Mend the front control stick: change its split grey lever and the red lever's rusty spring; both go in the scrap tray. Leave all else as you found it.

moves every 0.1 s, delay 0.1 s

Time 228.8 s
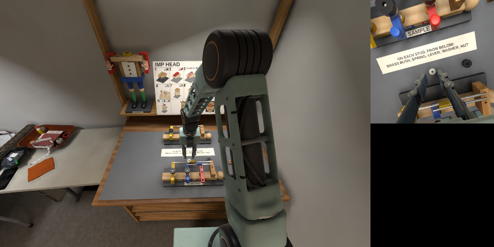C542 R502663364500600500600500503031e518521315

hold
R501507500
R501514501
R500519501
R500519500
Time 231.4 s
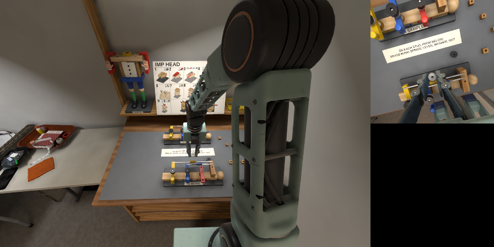C542 R508645352500600501600500503021e524508294

R521500461
R514507474
R508511486
R503508495
hold
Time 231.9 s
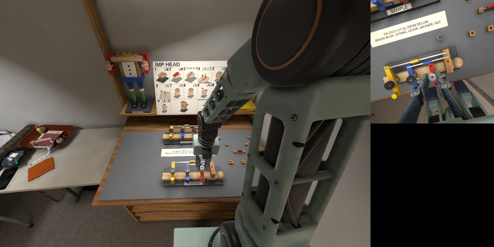C542 R516647337500600500600500503021e526505287

hold
hold
hold
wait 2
R500502501
R500504501
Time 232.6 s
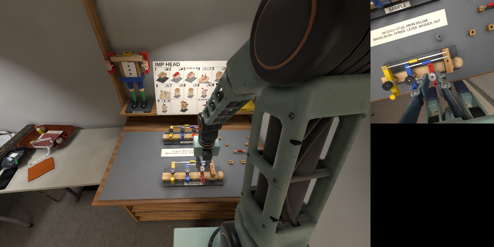C542 R516647338500600500600500503021e526505288

R500506501
R500506500
R500506500
R500507500
R500507500
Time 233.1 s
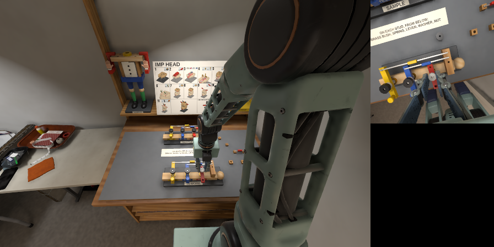C542 R516651338500600500600500503021e526507292

R500505500
hold
R500501500
hold
hold
hold
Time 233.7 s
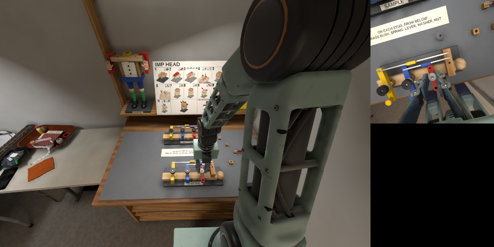C542 R516652338500600500600500503021e526507293

R500501500500500500510
hold
hold
hold
R500498500
R500492500
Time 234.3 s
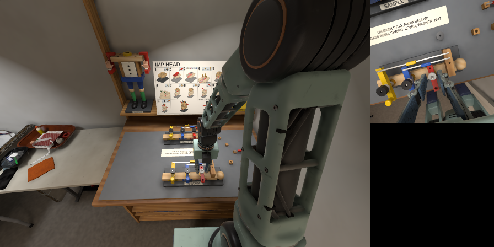C542 R516653338500600500600500503031e526507293

R500485500
R501480500
R502479503
R507485514
R512493526500500500506
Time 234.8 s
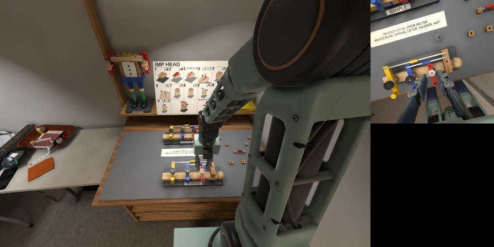C542 R517643339500600500600500503031e527505286

R518502536
R521508541
R520516540
R518523536
R513531526e509521536
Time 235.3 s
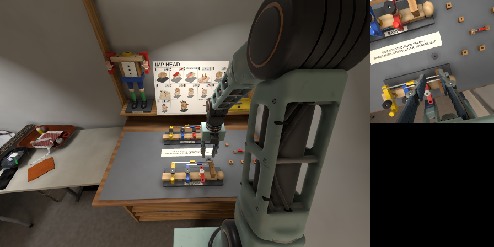C542 R527648359500600499600500503037e530512304

R508536516
R503530507
R500520502
R500510499
hold
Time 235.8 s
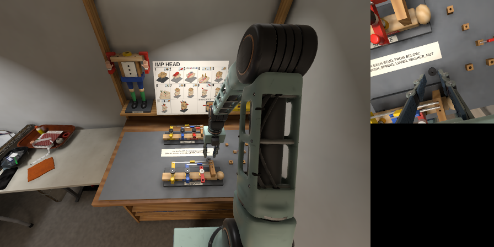C542 R530662365500600500600500503037e532520315

hold
hold
R500506500
R500513500
R500517501
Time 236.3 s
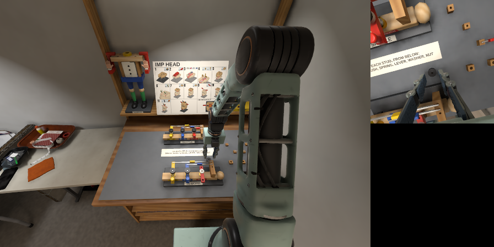C542 R530664365500600500600500503037e532522317

R500517501
R500514500
R500509500500500500463
R500504500
hold
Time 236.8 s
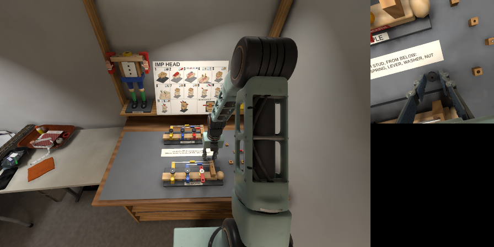C542 R530672365500600500600500503034e532526321

hold
hold
hold
R500499500
R500491500
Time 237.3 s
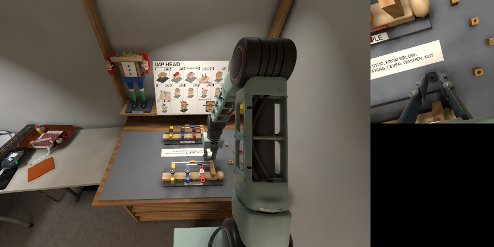C542 R530672365500600500600500503026e532525321

R499481500
R499467499500499500500
R499458498500495500500
R497459493500481500500
R495465488499465501500
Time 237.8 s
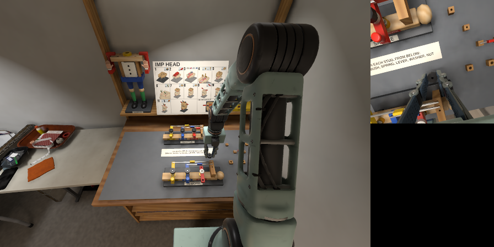C542 R530656364500600501600500510026e533515308

R493475485499455501500
R492484483499450500500
R491490482499449500500
R491492483500448501500
R492494483500448501500
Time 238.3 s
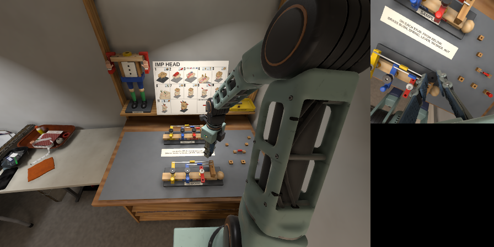C542 R526645355500600500555500584026e537509297

R492496483500449500500
R491497483500449500500
R491498482499448500500
R492498482499448501500
R492499483499449501500
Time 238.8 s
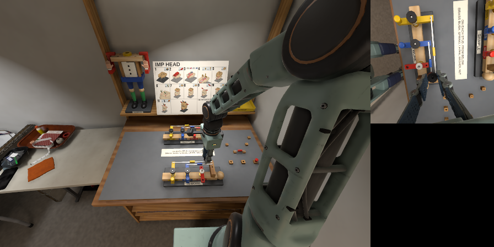C542 R521643346501600500461500592026e539507290

R492501483500448501500
R492503484500451500500
R494507487499464500500
R496510492499478500500
R498507497500490501500
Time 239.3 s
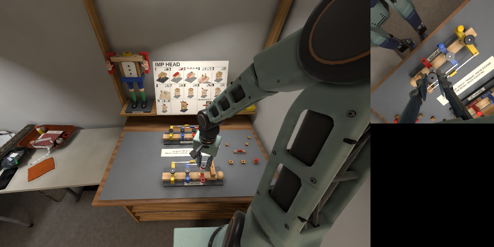C542 R517645338500600500406500535026e541506289

hold
R500500500500500500500
hold
hold
hold
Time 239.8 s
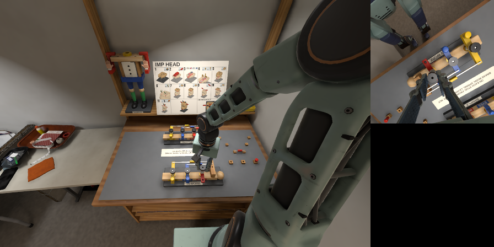C542 R517646337500600500404500529026e541507289

hold
R499502500
R499503500
R500505500
R500507500
R500507500
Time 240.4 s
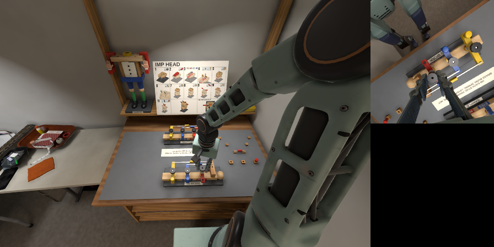C542 R516648337500600500404500530026e541508292

R500505500
R500503500
hold
hold
R500500499500525500500
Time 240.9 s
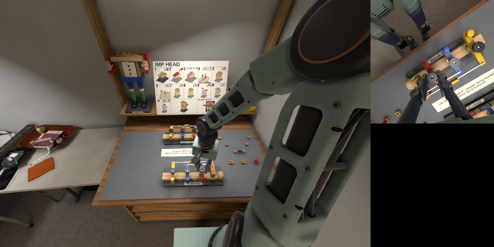C542 R516650337500600500404500530025e542508293

R500500499500549500500
R500500499500559499500
R500500499500558499500
R500500500500559499500
R499500500500559499500
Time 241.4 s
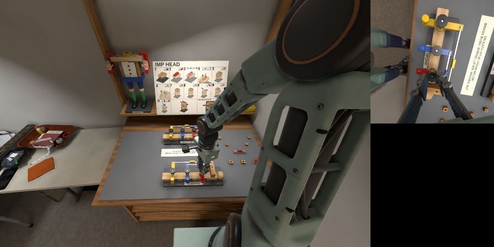C542 R516650337500600500476500597025e535507292

R499500500500559499500
R499500500500558499500
R499500500500559500500
R499500500500559500500
R499500500500559500500
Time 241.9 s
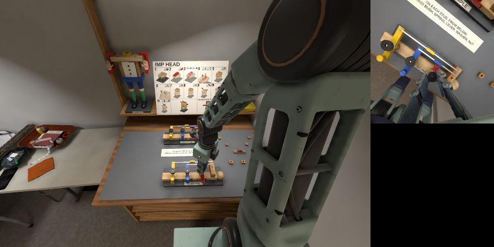C542 R516650337500600500577500564025e529506291

R499500500500559500500
R499500500500558500500
R499500500500558500500
R499500500500560500500
R499500500499559500500
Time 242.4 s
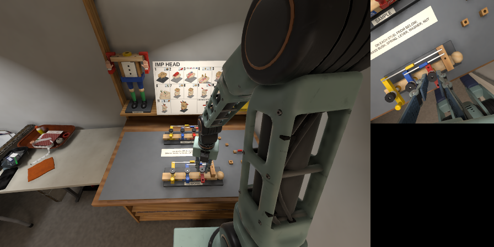C542 R516650337500600500591500459025e524506290

R499500500499558500500
R499500500500558499500
R499500500500559499500
R499500500500560499500
R499500500500559500500
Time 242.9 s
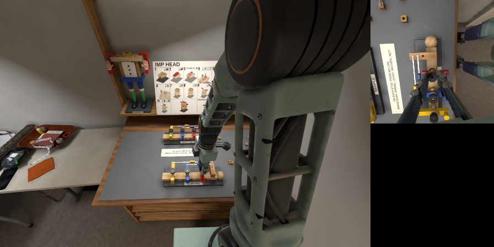C542 R516650337500600500503500400025e518506289

R499500500500558500500
R499500500499559500500
R499500500499555500500
R499500500500534500500
R499499500499512500510
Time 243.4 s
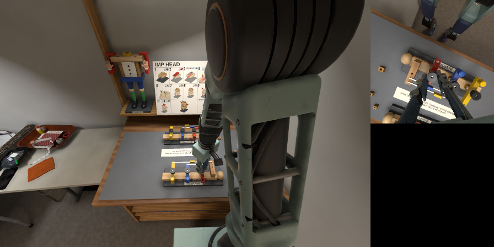C542 R516650337500600501420500440025e513507288

R499499500499501500508
hold
hold
R500500500500496500500
R500496500500475500500
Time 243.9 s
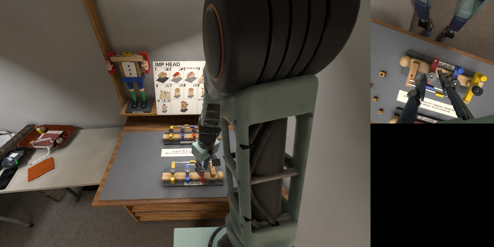C542 R516650337500600500420500440033e513507288

R500493500500453500500
R501494500500443501500
R500498500500441501500
R500500500500441500500
R500500500500441500500
